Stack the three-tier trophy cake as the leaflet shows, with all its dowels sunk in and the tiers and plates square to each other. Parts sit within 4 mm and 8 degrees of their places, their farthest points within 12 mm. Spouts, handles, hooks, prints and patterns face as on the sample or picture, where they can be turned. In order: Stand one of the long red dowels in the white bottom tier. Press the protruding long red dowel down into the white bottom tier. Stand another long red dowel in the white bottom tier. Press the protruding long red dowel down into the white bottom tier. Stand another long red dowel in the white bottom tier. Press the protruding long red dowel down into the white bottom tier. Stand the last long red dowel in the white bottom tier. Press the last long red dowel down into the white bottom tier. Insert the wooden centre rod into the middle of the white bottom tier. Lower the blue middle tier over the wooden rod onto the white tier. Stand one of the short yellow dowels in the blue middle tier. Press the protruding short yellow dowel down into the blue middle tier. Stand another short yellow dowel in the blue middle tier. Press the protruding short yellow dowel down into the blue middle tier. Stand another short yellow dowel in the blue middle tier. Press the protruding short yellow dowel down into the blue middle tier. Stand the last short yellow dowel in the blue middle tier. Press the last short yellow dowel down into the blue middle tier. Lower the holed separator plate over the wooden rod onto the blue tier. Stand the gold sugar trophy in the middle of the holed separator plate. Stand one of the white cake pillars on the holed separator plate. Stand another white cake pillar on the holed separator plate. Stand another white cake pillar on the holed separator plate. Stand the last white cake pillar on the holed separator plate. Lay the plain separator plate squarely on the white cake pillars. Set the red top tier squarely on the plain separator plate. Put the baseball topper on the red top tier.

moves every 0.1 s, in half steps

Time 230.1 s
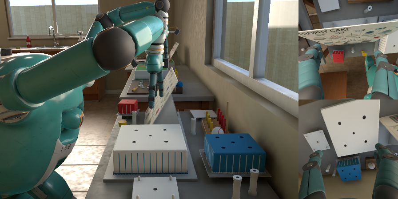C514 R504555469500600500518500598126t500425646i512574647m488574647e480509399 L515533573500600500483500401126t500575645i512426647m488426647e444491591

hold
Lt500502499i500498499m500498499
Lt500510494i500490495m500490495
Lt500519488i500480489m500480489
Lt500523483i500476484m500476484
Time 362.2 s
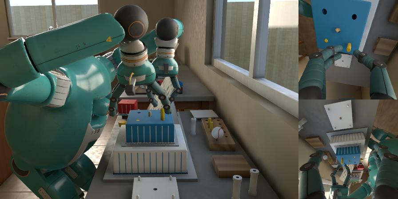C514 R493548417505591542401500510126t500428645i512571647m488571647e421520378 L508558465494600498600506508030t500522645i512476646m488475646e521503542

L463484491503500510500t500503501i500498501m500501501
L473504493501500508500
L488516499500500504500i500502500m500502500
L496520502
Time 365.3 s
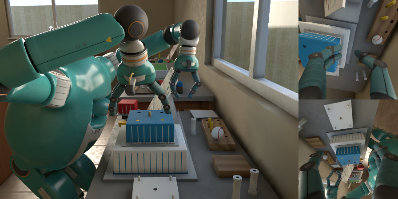C514 R493548417505591542401501510126t500428645i512571647m488571647e421521378 L532561497494600499599506508031t500525646i512476647m488477647e528507573

L562552568500500496500
L560556568500500496500
L560556568500500496500
L560556568502500496500
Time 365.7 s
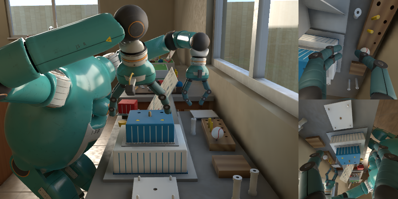C514 R493548417505591542401501510126t500428645i512571647m488571647e421521378 L546572512496600499600504508031t500525646i512476647m488477647e529515585

L560556568500500496500e494522548
L558556568500500496500
L559552566500500496500
L552548557500500496500
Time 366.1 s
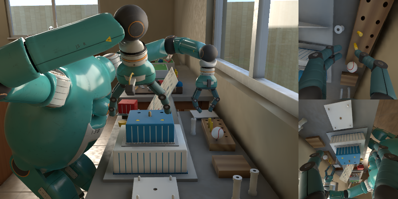C514 R493548417505591542401501510126t500428645i512571647m488571647e421520378 L560584527499600500600501508031t500525646i512476647m488477647e528520595

L543540547500500496500
L532528534
L520518521
L509508511
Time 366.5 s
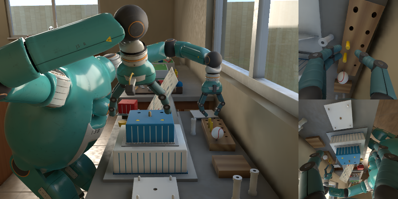C514 R493548417505591542401500510126t500428645i512571647m488571647e421520378 L567591534500600500600500508031t500525646i512476647m488477647e527524598

hold
hold
hold
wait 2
L500510498t500494500i500505500m500505500
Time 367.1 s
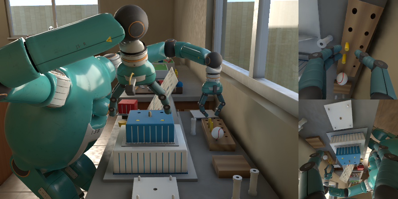C514 R493548417505591542401500510126t500428645i512571647m488571647e421520378 L567591535500600500600500508031t500525646i512476647m488477647e527524599

L500520498
L500528500500498500500t500494500i500505500m500505500
L500530500t500494500i500505500m500505500
L500526500t500494500i500505500m500505500
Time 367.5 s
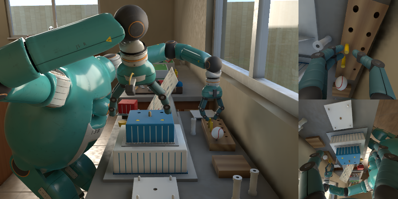C514 R493548417505591542401500510126t500428645i512571647m488571647e421520378 L567597535500600500600500509019t500518646i512482647m488482647e528526598

L500518500t500494500i500505500m500505500
L500510500t500494500i500505500m500506500
Lt500494500i500505500m500506500
Lt500494500i500505500m500506500
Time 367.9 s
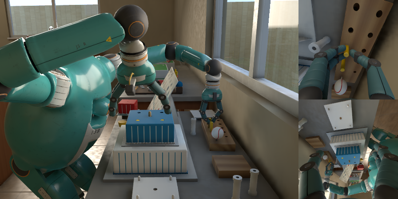C514 R493548417505591542401500510126t500428645i512571647m488571647e421520378 L567599535501600500600500509006t500511646i512487647m488488647e528527598

Lt500495500i500505500m500506500
Lt500500499i500500499m500506499
Lt500496498i500503499m500503499
Lt500492496i500506497m500504497
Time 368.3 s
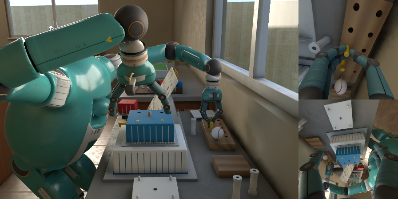C514 R493548417505591542401500510126t500428645i512571647m488571647e421520378 L567599535501600500600500509002t500510646i512488647m488492647e528527598

L500498500t500490496
L500484500t500493497
L500468500
L500454500
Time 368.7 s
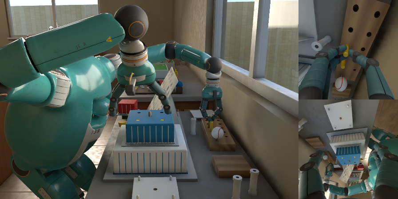C514 R493548417505591542401500510126t500428645i512571647m488571647e421520378 L567596535501600500600500509000t500508645i512489647m488492646e528526599

L498442496t500494497i500506498e494472497
L492424487e495466491
L485412474i500507498m500504499e496462483
L475410457t500493497e499462472
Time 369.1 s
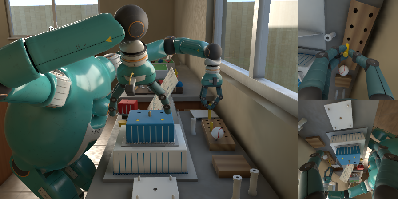C514 R493548417505591542401501510126t500428645i512571647m488571647e421521378 L566580532501600500600499509000t500507645i512489647m488492646e526519597

L469414444i500507497e500462464
L467416440e502462454
L465416437m500504498
L460420435i500507497
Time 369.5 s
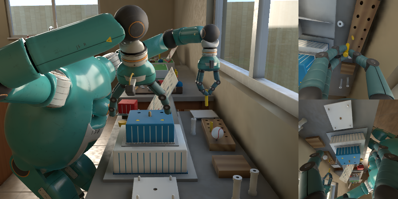C514 R493549417505591542401500510126t500428645i512571647m488571647e421521378 L558561519501600500600499509000t500507645i512489647m488492646e527511588

L452426434500502500500
L441440434
L430454433
L419472434
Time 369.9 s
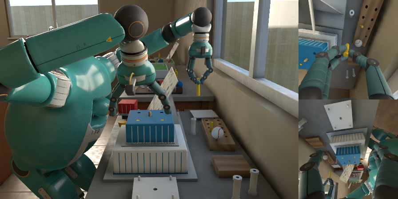C514 R493548417505591542401500510126t500428645i512571647m488571647e421521378 L545548504501600500600499508000t500507645i512489647m488493646e525504576

L413486439
L408498445e488474462
L403506450
L400512460
